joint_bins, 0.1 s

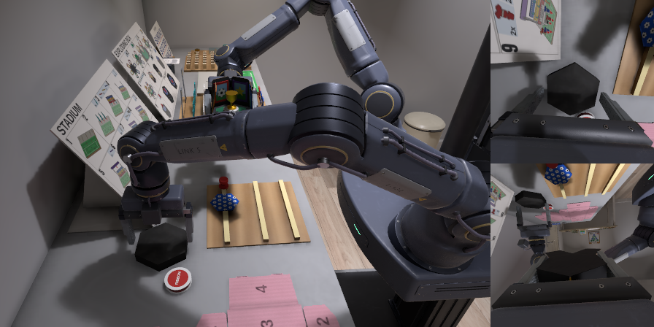R joints 31 31 27 97 45 70 61, 471 -102 218, 0 97 -24, -100 0 -1, 97. L joints -6 61 12 55 -32 72 -66, 628 107 40, 0 0 -100, -100 0 0, 110. Torso joints 443. Base. Camera 491 612 567, -6 -82 -57, -100 7 1

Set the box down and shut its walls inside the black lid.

128 128 128 128 128 128 128 216 128 129 128 129 128 126 128 255 128 128 128 128
